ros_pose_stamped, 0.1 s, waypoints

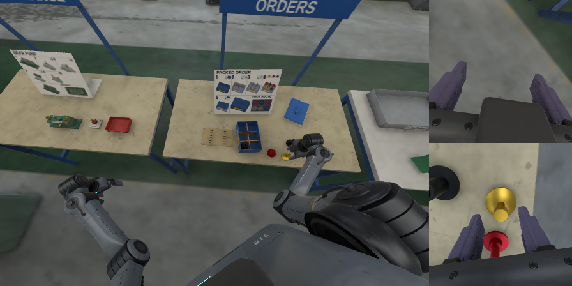R 191 -569 76, 0 0 -100, -88 47 0, 50. L 527 418 135, 0 0 -100, 0 -100 0, 94. Base. Camera 208 -28 925, 31 -18 -93, -51 -86 0
right_pose: {position: {x: 0.1906, y: -0.5694, z: 0.0758}, orientation: {x: 0.516, y: -0.857, z: 0.001, w: 0.002}}
right_gripper: {position: 0.0502}
left_pose: {position: {x: 0.5271, y: 0.4184, z: 0.1350}, orientation: {x: -1.000, y: 0.000, z: 0.000, w: 0.000}}
left_gripper: {position: 0.0940}
base: {forward: 0.0000, left: 0.0000, turn_left: 0.000}

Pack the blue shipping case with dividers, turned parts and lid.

right_pose: {position: {x: 0.1910, y: -0.5695, z: 0.0518}, orientation: {x: 0.515, y: -0.857, z: 0.000, w: 0.002}}
right_gripper: {position: 0.0102}
left_pose: {position: {x: 0.5273, y: 0.4180, z: 0.1349}, orientation: {x: -1.000, y: 0.000, z: 0.000, w: 0.000}}
